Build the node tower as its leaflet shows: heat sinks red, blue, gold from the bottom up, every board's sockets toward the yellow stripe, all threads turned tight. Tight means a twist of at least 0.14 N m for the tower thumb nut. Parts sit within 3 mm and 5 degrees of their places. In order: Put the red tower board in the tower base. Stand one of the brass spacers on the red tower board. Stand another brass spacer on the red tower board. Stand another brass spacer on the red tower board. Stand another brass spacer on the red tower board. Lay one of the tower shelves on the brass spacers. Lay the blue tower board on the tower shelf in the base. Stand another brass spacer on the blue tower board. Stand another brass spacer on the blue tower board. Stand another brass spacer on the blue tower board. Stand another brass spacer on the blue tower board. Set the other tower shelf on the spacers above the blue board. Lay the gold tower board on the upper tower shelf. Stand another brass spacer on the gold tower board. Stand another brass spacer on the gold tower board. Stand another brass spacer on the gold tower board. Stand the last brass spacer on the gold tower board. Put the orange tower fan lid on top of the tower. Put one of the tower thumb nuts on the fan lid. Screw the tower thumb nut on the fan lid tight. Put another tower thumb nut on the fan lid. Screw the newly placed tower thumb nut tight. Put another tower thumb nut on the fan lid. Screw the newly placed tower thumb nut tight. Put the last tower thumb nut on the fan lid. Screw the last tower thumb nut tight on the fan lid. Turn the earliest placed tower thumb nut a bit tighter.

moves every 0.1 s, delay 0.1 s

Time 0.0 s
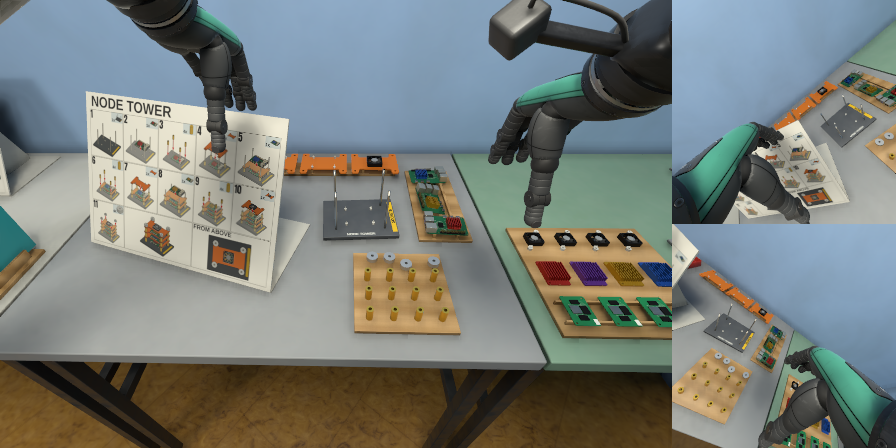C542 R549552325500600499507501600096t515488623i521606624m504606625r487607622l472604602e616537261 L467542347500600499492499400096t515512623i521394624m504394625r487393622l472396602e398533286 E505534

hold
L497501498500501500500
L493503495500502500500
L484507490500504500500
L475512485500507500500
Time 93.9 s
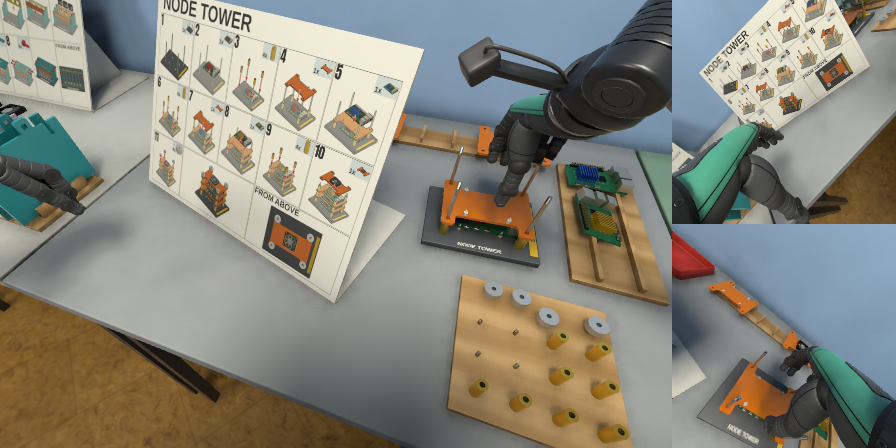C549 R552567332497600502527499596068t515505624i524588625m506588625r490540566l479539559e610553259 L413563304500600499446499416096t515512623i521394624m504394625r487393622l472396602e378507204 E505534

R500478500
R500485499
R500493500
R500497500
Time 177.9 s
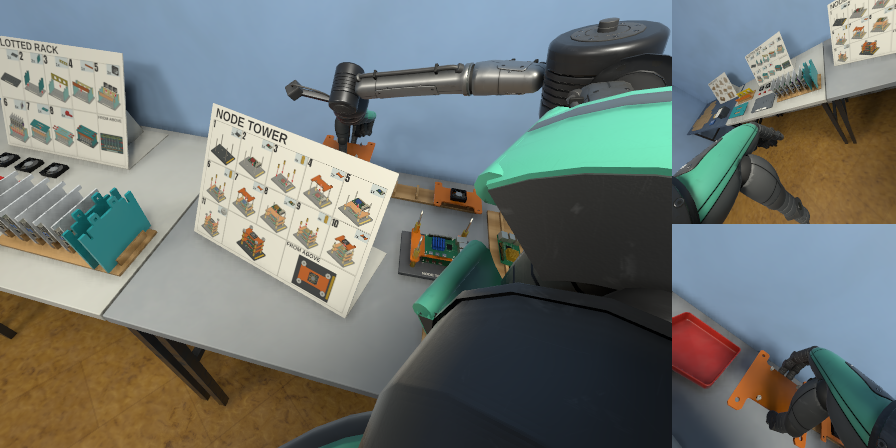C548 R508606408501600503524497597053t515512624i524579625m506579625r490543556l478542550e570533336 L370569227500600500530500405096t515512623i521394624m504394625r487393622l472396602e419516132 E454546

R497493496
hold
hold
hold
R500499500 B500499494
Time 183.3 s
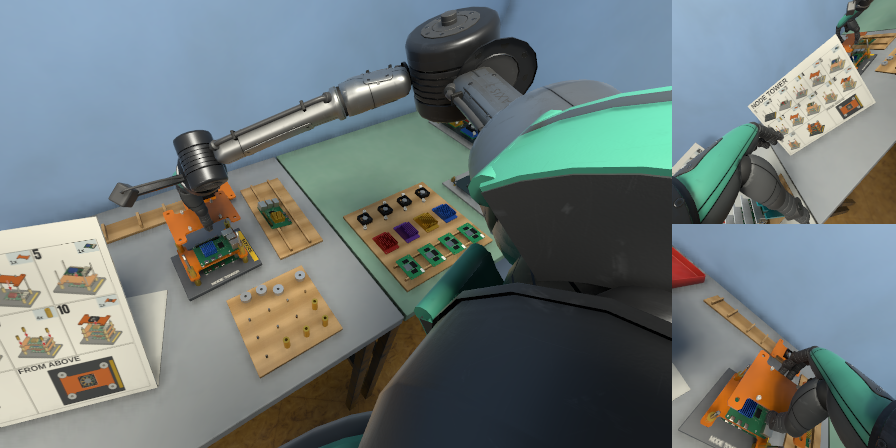C548 R438612356497600504442495581053t515512624i524579625m506579625r490543556l478542550e534534344 L370568227500600500530500405096t515512623i521394624m504394625r487393622l472396602e420516132 E454546

hold
R503499501499500500500
R505498502
R505500502499499499500
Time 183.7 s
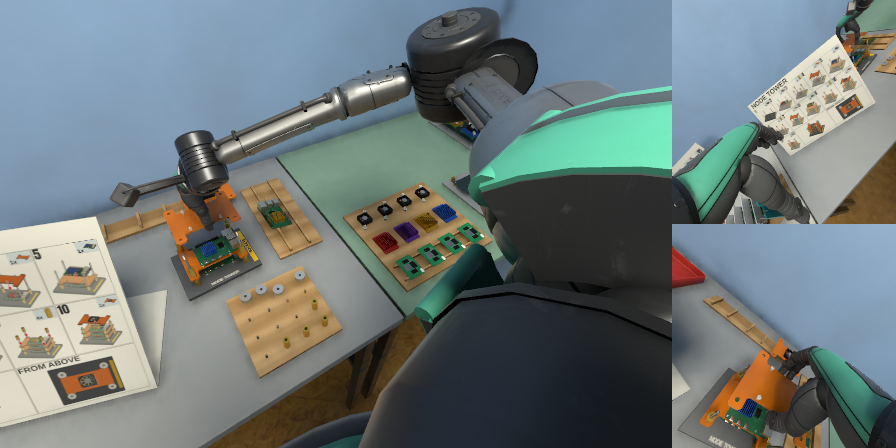C548 R438612356497600503442496581053t515512624i524579625m506579625r490543556l478542550e535534344 L370568227500600500530500405096t515512623i521394624m504394625r487393622l472396602e420516132 E454546

R504503502499499499500
R502503501499500500500
hold
hold
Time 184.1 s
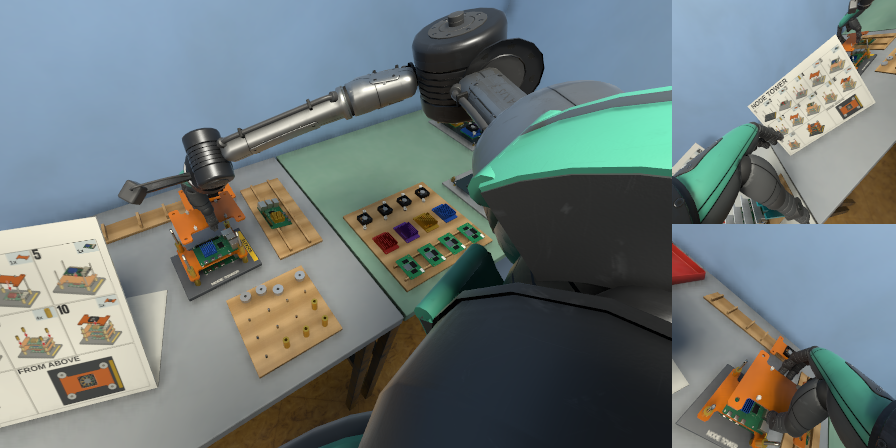C548 R440613357498600502441497581053t515512624i524579625m506579625r490543556l478542550e536534344 L370568227500600500530500405096t515512623i521394624m504394625r487393622l472396602e420516132 E454546

hold
R500501497
R498503493
R497504490
R496505489e494498500
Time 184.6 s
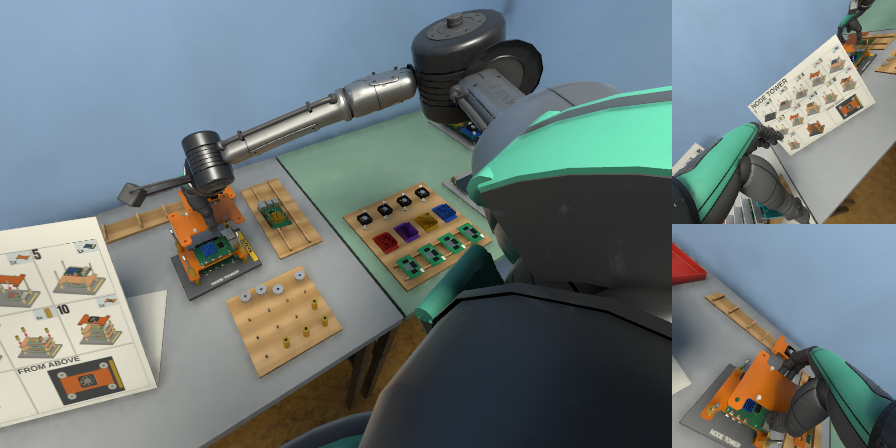C548 R440613356498600502441497581053t515512624i524579625m506579625r490543556l478542550e535535344 L370568227500600500530500405096t515512623i521394624m504394625r487393622l472396602e420516132 E454546

R497505491e495498500
R498505495
R500504499
hold
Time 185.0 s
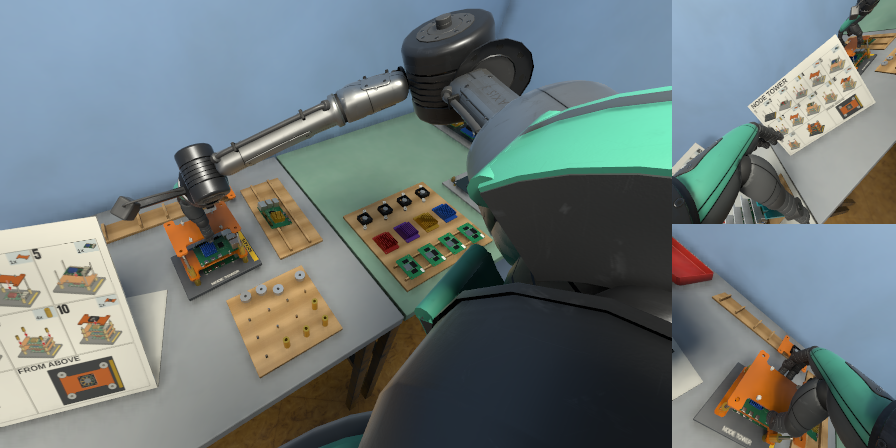C548 R438616352498600502441497581053t515512624i524579625m506579625r490543556l478542550e533535343 L370568227500600500530500405096t515512623i521394624m504394625r487393622l472396602e420516132 E454546

hold
R500499500500499500500
hold
hold
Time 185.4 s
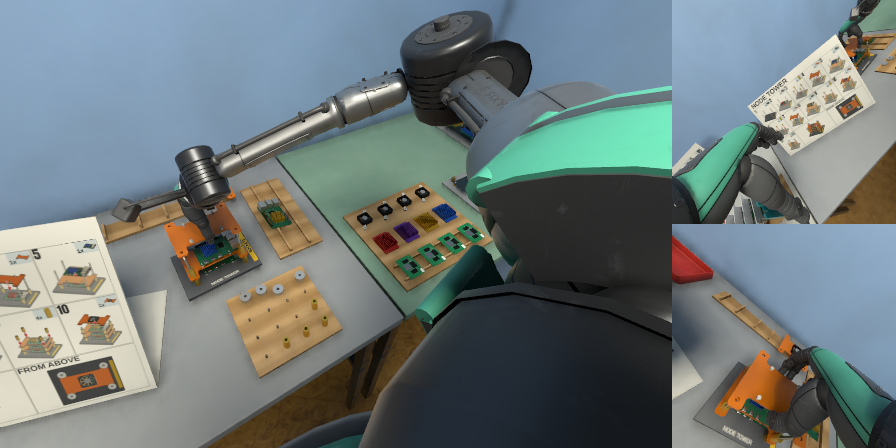C548 R438616352498600502441497581053t515512624i524579625m506579625r490543556l478542550e533535343 L370568227500600500530500405096t515512623i521394624m504394625r487393622l472396602e420516132 E454546

R500502499
R500504499499501500500
R500506500
R500505500
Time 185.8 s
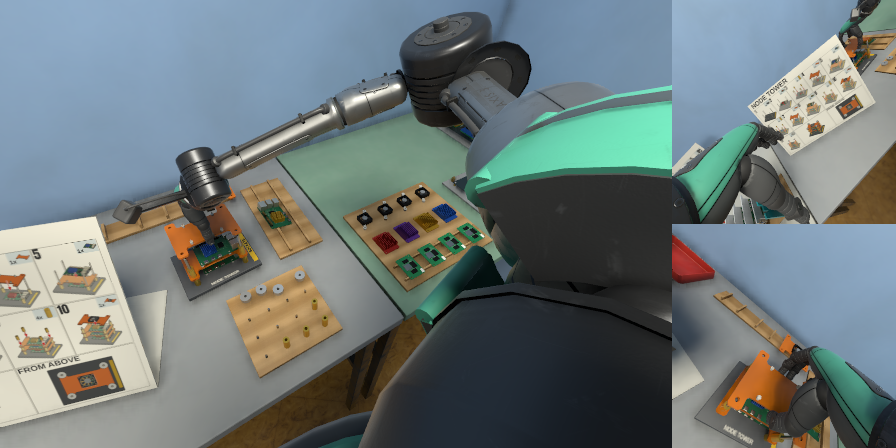C548 R438617352498600501441498581053t515512624i524579625m506579625r490543556l478542550e533536343 L370568227500600500530500405096t515512623i521394624m504394625r487393622l472396602e420516132 E454546

hold
hold
hold
R500502500501499501500
R500504500
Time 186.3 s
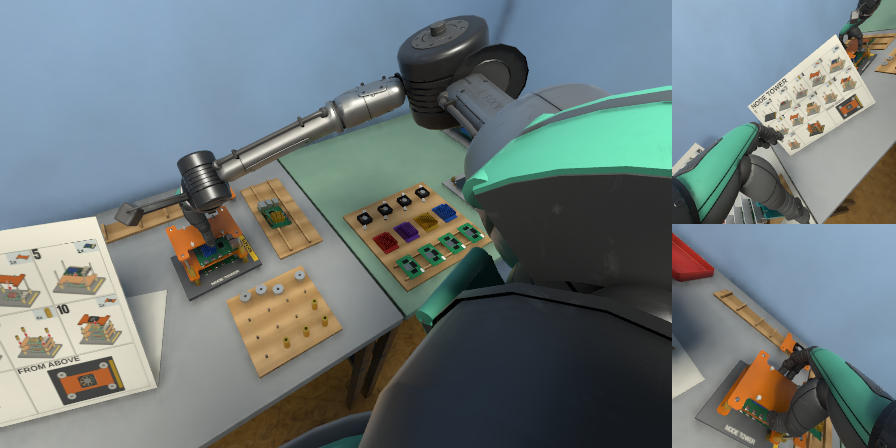C548 R438618352498600501441498581053t515512624i524579625m506579625r490543556l478542550e532536343 L370568227500600500530500405096t515512623i521394624m504394625r487393622l472396602e420516132 E454546

R501504500
R500503501501500500500
hold
R499501499
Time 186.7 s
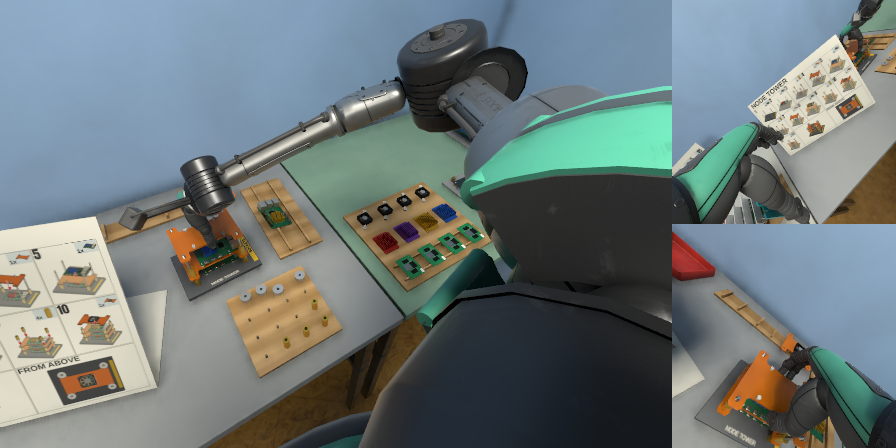C548 R438620352497600502440497580053t515512624i524579625m506579625r490543556l478542550e532537343 L370568227500600500530500405096t515512623i521394624m504394625r487393622l472396602e420516132 E454546

hold
R500501498
R501501499
R502501500
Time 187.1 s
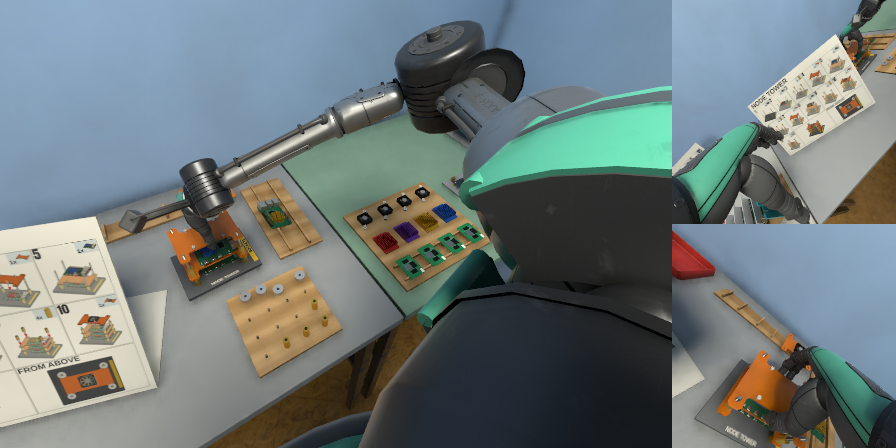C548 R438621352497600502441496580053t515512624i524580625m506579625r490543556l478542550e532538343 L370568227500600500530500405096t515512623i521394624m504394625r487393622l472396602e420516132 E454546

R501500501
R500500500
hold
hold
hold
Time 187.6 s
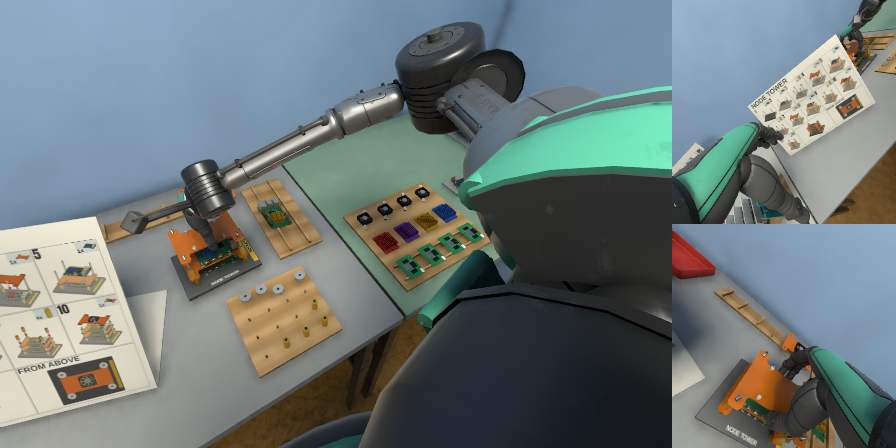C548 R438621352497600502441496580053t515512624i524580625m506579625r490543556l478542550e532538343 L370568227500600500530500405096t515512623i521394624m504394625r487393622l472396602e420516132 E454546

R500504500
R500508500
R500512500
R500513500
R500511500
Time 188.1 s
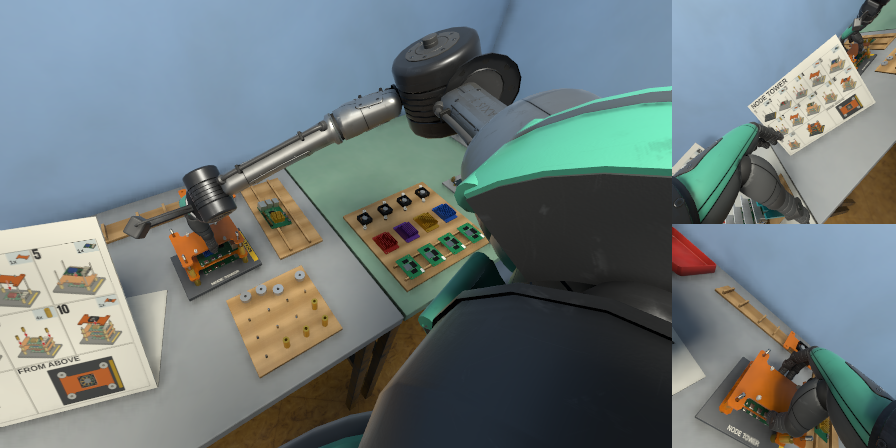C548 R438624352497600502441496580053t515512624i524580625m506579625r490543556l478542550e531539343 L370568227500600500530500405096t515512623i521394624m504394625r487393622l472396602e420516132 E454546

R500507500
R500503500
hold
hold
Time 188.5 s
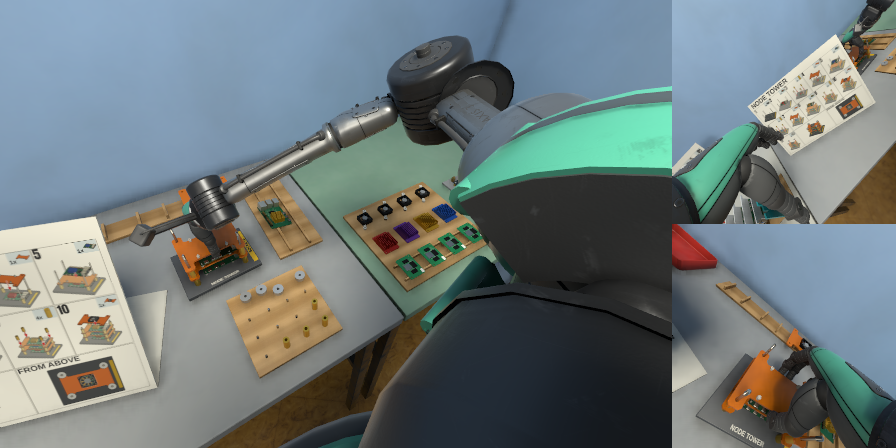C548 R438628352497600502441496580053t515512624i524580625m506579625r490543556l478542550e530541343 L370568227500600500530500405096t515512623i521394624m504394625r487393622l472396602e420516132 E454546

Rt500505500i500497500m500498500
Rt501500500i500499500m500499500
Rt500499500i500501500m500501500
Rt500499500i500502500m500502500
Rt500498500i500503500m500503500
Rt500497500i500503500m500503500
Rt500495500i500507500m500507500r500499504l500499503
hold
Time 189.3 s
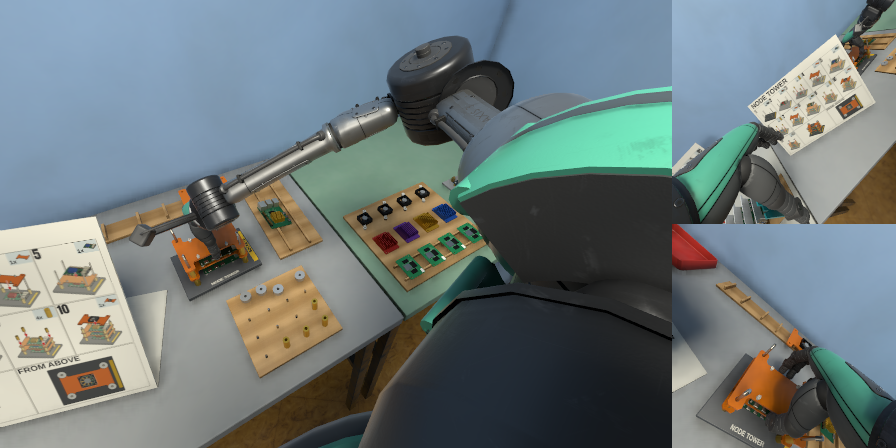C548 R438628352497600502441496580059t515508624i524583625m506583625r490543556l478542550e530541343 L370568227500600500530500405096t515512623i521394624m504394625r487393622l472396602e420516132 E454546

R500500500t500498500r500498507l501498506
Ri500501500l500499503
Rr500501503
Rr500500502l500500502
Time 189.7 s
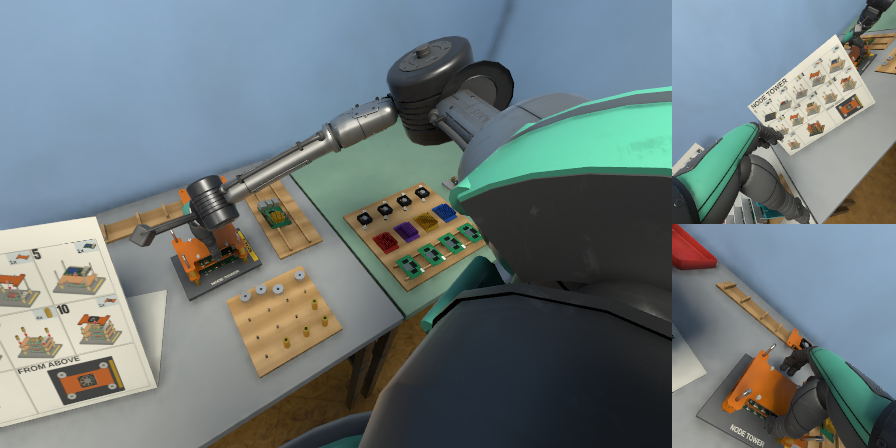C548 R438628352497600502441496580069t515505624i524588626m506588625r490541563l478540556e530541343 L370568227500600500530500405096t515512623i521394624m504394625r487393622l472396602e420516132 E454546

Rr500500502
hold
Rr500499501l501500502
Rr500499501
R500497500
R500492500l500499501
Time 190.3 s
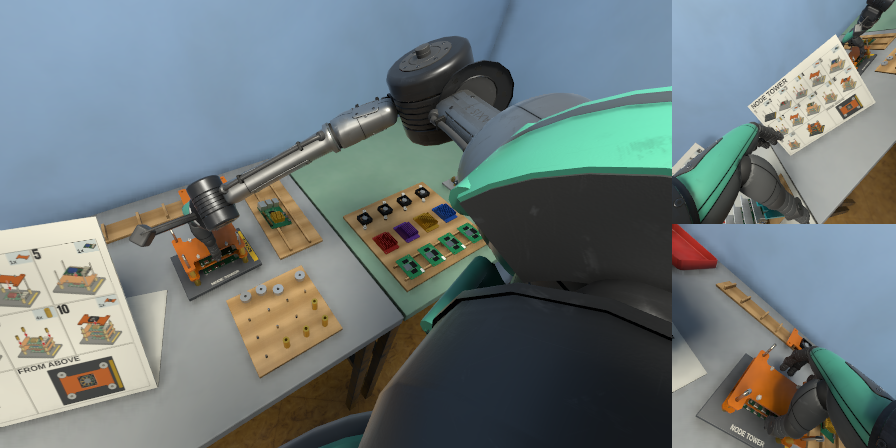C548 R438628352497600502440496580069t515505624i524588626m506588625r490540566l479540559e530541343 L370568227500600500530500405096t515512623i521394624m504394625r487393622l472396602e420516132 E454546

R500485500e503491501
R500478500e506486502
R501474500e507486502
R501474500e506490501
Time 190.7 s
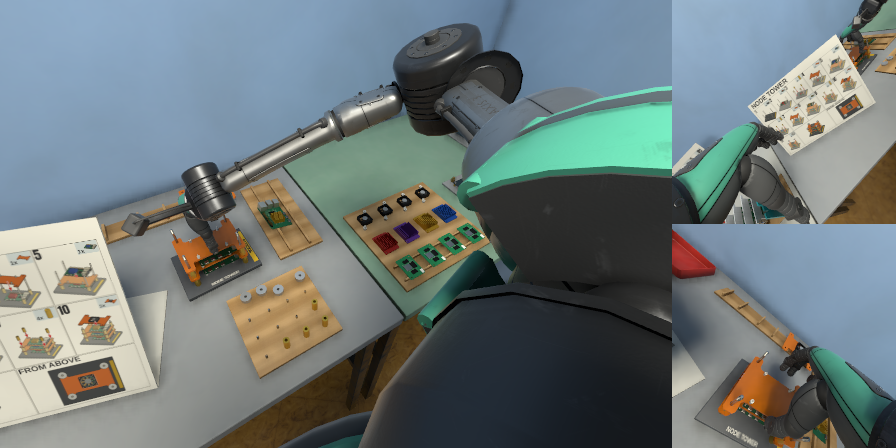C548 R438621352497600502441496580069t515505624i524588626m506588625r490540566l479539560e532538343 L370568227500600500530500405096t515512623i521394624m504394625r487393622l472396602e420516132 E454546

R500476500e507489501
R500482500
R500490500
hold
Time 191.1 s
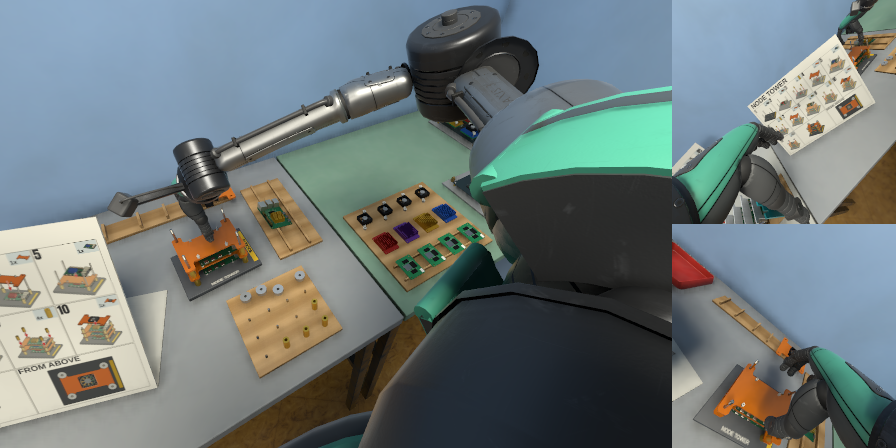C548 R438612352497600502441496580069t515505624i524588626m506588625r490540566l479539560e534534344 L370568227500600500530500405096t515512623i521394624m504394625r487393622l472396602e420516132 E454546

R500499500
hold
hold
R504500503500501500500t500507500i500495500m500494500
R509500508500502499500t500512500i500489500m500489500
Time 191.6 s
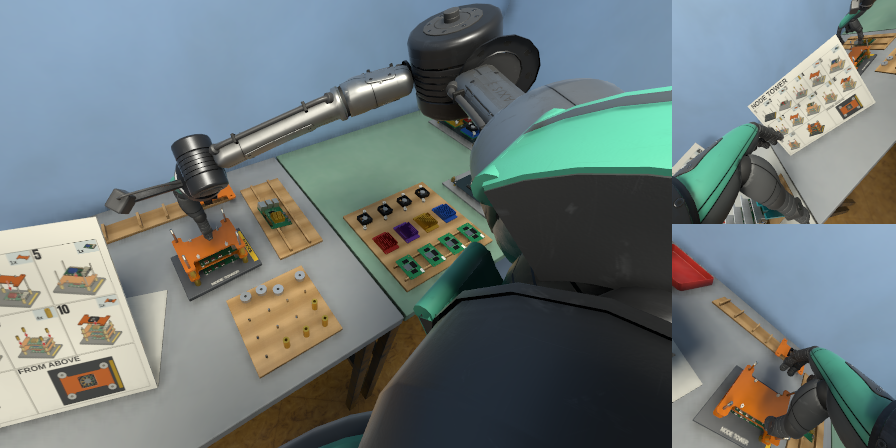C548 R438611352497600502441496580068t515505624i524588626m506588625r490540566l479539560e534533344 L370568227500600500530500405096t515512623i521394624m504394625r487393622l472396602e420516132 E454546

R517500516500503498500t500513500i500489500m500488500
R525502524500504497500t500511500i500489500m500489500
R531508529500505496500t500503500i500499500m500498500l500500499e519499499
R533514531500505495500t500498500i500498500m500499500e517500499
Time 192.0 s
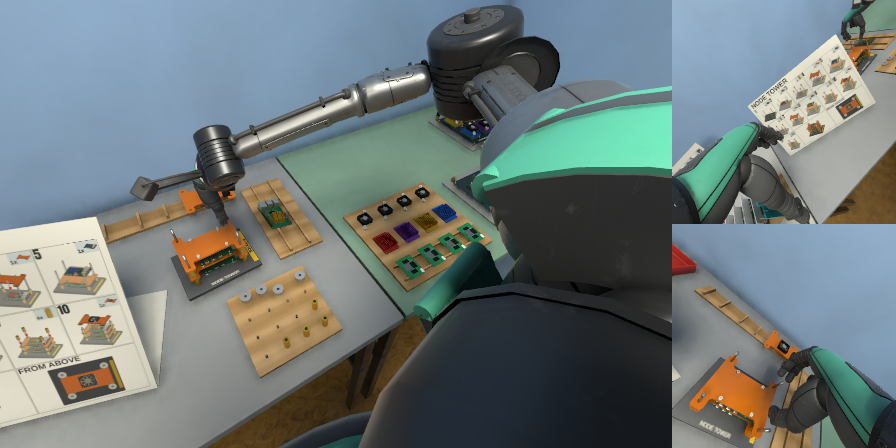C548 R447612360501600502445498583040t515519624i524575626m506574625r490540566l479539560e540534344 L370568227500600500530500405096t515512623i521394624m504394625r487393622l472396602e420516132 E454546

R533518531501505495500t500498500i500499500m500499500e514501499
R533523530501506496500t500503499i499495499m500496499r500500499
R531522530501506496500t500502500i500497500m500498500r499500500l501500500
R531523529501505496500r500500501
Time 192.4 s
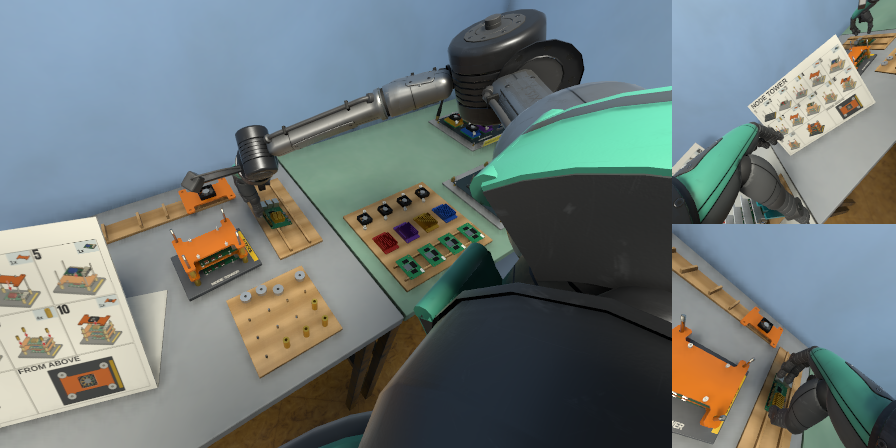C548 R461621373507600503452501588038t515519624i524572625m506572625r490540565l478539559e546534343 L370568227500600500530500405096t515512623i521394624m504394625r487393622l472396602e420516132 E454546

R527522525501504496500t500505500i500498500m500498500r500500499l500501499
R522520520501504497500t500501500i500499500m500499500r500501500l500500501
R512517512t500501500i500501500m500501500l500500501
R504513504m500501500r500500501
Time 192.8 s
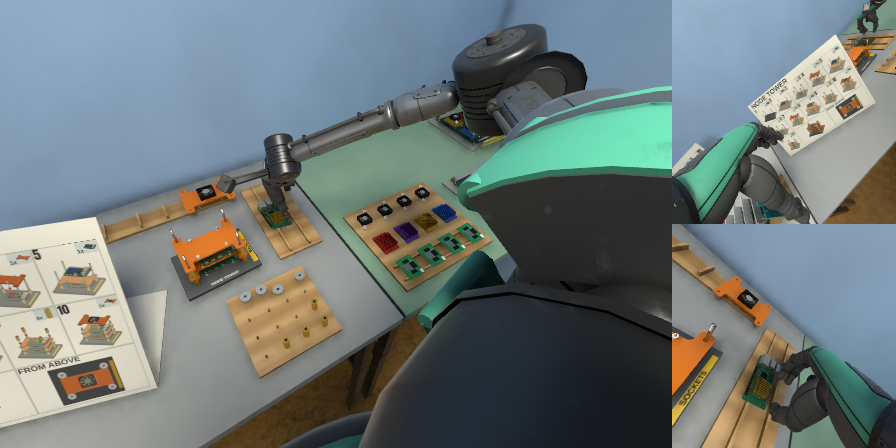C548 R472630383513599503457502590034t515522624i524571625m506571625r490540565l479539559e549538343 L370568227500600500530500405096t515512623i521394624m504394625r487393622l472396602e420516132 E454546

R500506500i500501500
hold
hold
R499500499499499501500
R498500499498498503500
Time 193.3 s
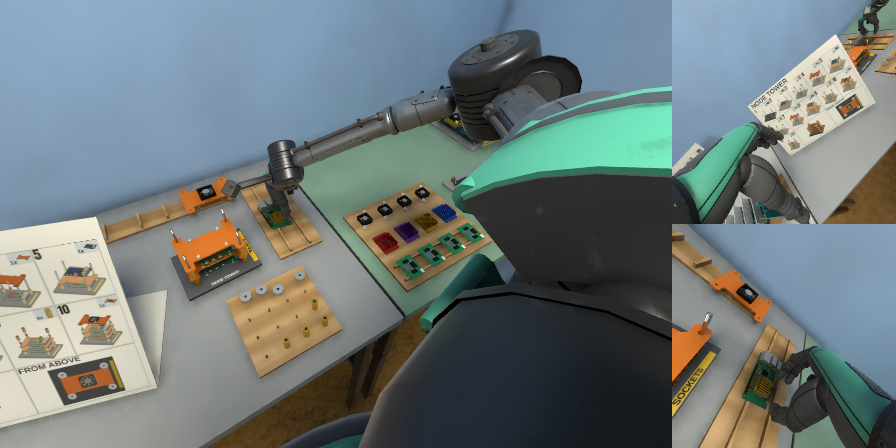C548 R472632384512599503457502590036t515521624i524572625m506572625r490540566l479539560e548539343 L370568227500600500530500405096t515512623i521394624m504394625r487393622l472396602e420516132 E454546

R497500500497495507500e507497499
R496500499495493510500
R496500499494492511500
R497501499495492510500
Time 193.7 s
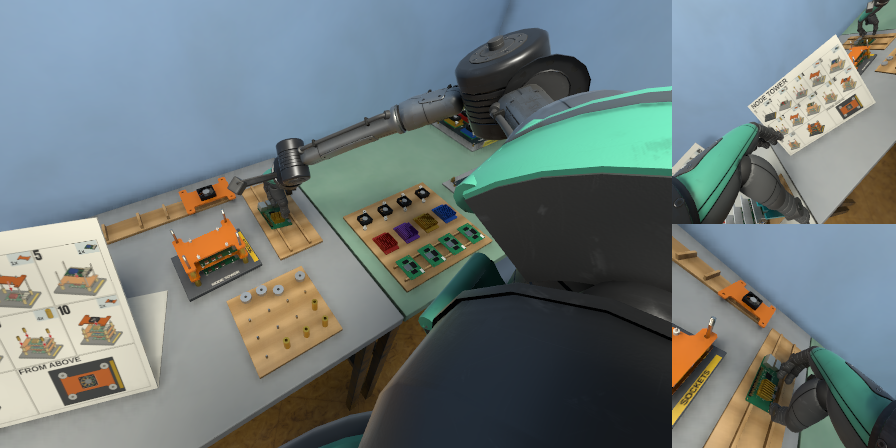C548 R470633383503600499451502587036t515521624i524572625m506572625r490540566l479539560e551539342 L370569227500600500530500405096t515512623i521394624m504394625r487393622l472396602e420516132 E454546

R498500500496495508500
R498500500498497506500
R498500500499498503500
hold
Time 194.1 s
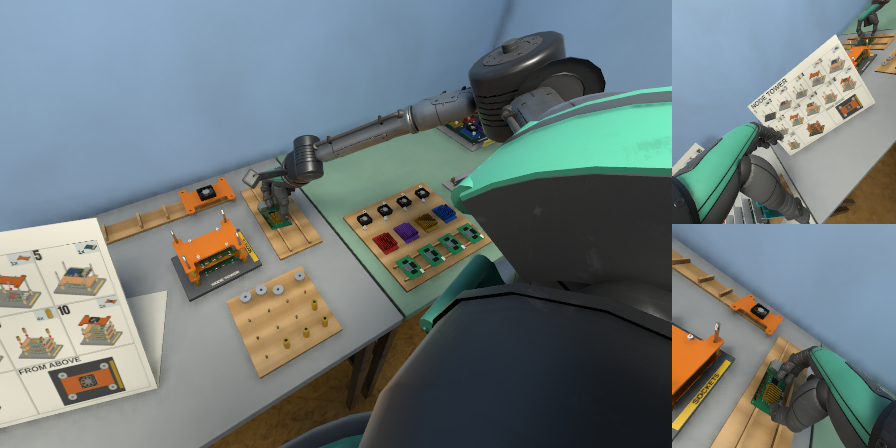C548 R468633383492599493444501583036t515521624i524572625m506572625r490540566l479539560e554539341 L370569227500600500530500405096t515512623i521394624m504394625r487393622l472396602e419516132 E454546

R500499500
hold
hold
R501503500
R502507500
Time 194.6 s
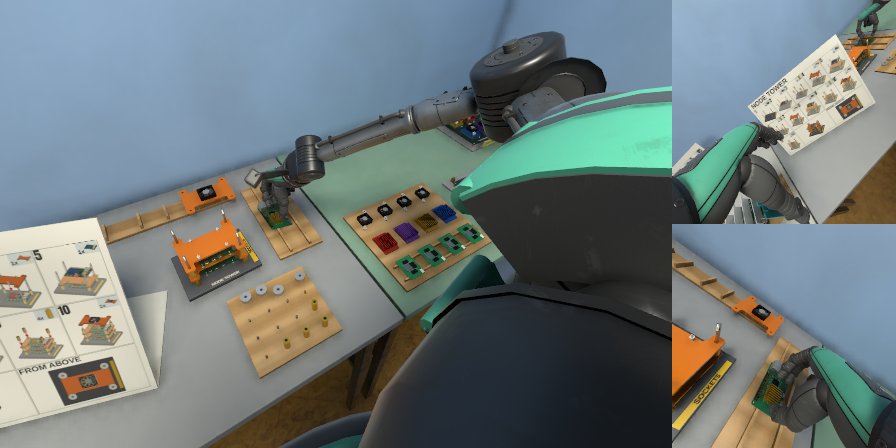C548 R468633383491599493443501582036t515521624i524572625m506572625r490540566l479539560e554539341 L370569227500600500530500405096t515512623i521394624m504394625r487393622l472396602e420516132 E454546

R501511500
R500513500
R500512500
R500509500
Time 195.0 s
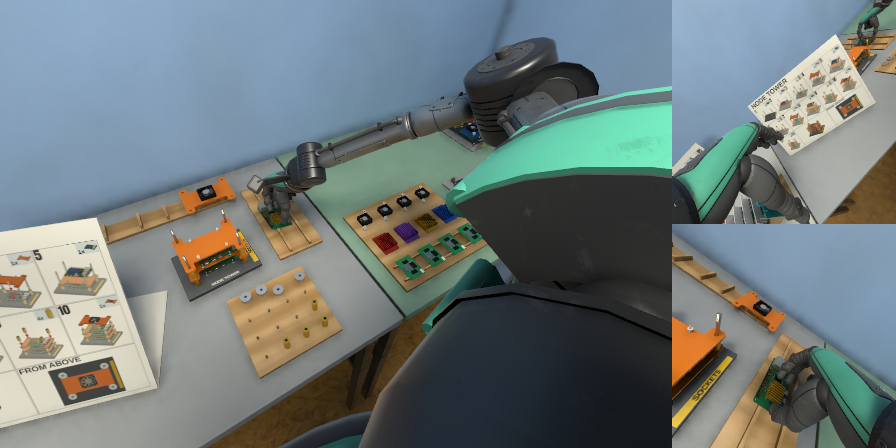C548 R469637383491599492443501582036t515521624i524572625m506572625r490540566l479539560e553541341 L370569227500600500530500405096t515512623i521394624m504394625r487393622l472396602e420516132 E454546

hold
hold
hold
hold
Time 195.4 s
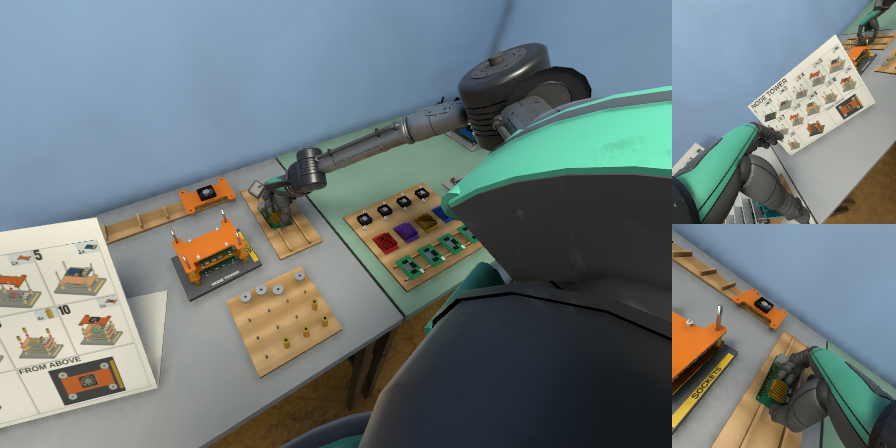C548 R469639383491599493443501582035t515521624i524572625m506572625r490540566l479539560e552542342 L370569227500600500530500405096t515512623i521394624m504394625r487393622l472396602e419516132 E454546

R500500500m500501500
R500499500
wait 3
Rt500504500i500495500m500496500
hold
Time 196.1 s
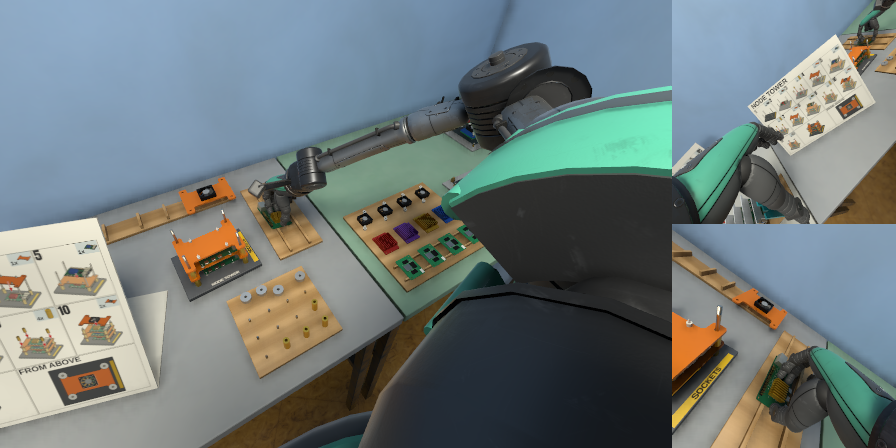C548 R469639383491599492443501582036t515521624i524572625m506572625r490540566l479539560e552542341 L370569227500600500530500405096t515512623i521394624m504394625r487393622l472396602e420516132 E454546

Rt500504500i500495500m500496500
Rt500504500i500495500m500496500
Ri500495500m500496500
Rt500503500i500495500m500496500
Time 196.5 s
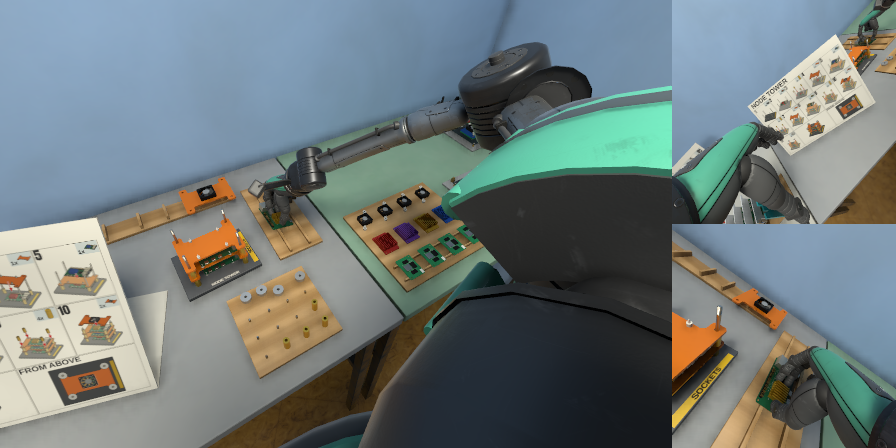C548 R469639383491599493443501582027t515526624i524567625m506568625r490540566l479539560e552542341 L370569227500600500530500405096t515512623i521394624m504394625r487393622l472396602e420516132 E454546

Rt500499500i500500499m500496500
Rm500498500
Rt501507498i499495499m500498499r500500499l500500499
Rt501515497i499492499m500496498r500500497l501500497
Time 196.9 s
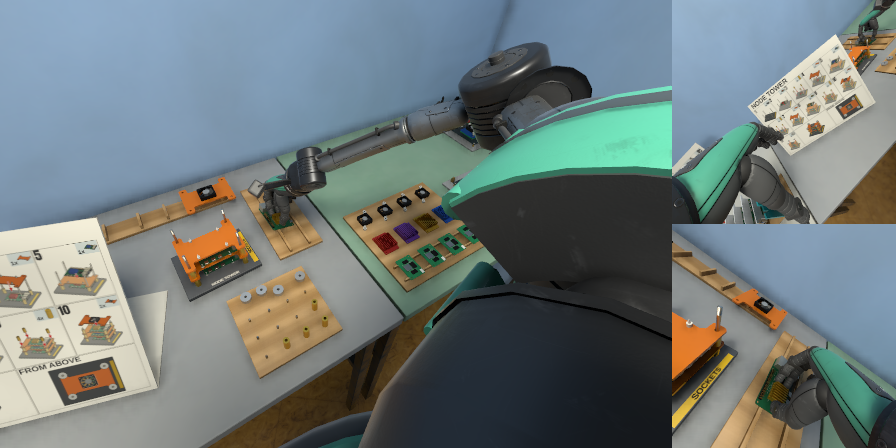C548 R469639383491599493443501582025t515525624i524565625m506564625r490540566l479539560e552542341 L370569227500600500530500405096t515512623i521394624m504394625r487393622l472396602e420516132 E454546

Rt502519495i499490498m500494497
Rr500500497l501501497
Ri498490497m500493497r500500497l501500497
Rr500500497l500500498
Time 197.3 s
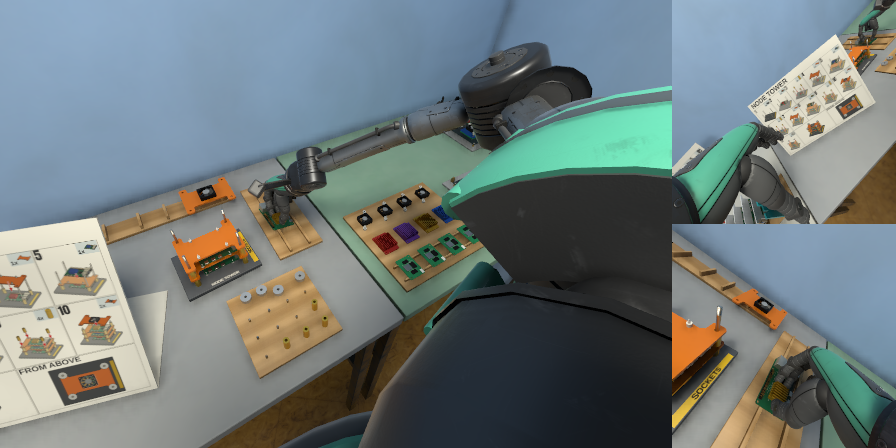C548 R469639383491599493443501582021t515527624i524563626m506564625r490540563l479539557e552542341 L370569227500600500530500405096t515512623i521394624m504394625r487393622l472396602e420516132 E454546

Rr500500497l500500498
hold
Rr500501497l500501498
hold
R500498500
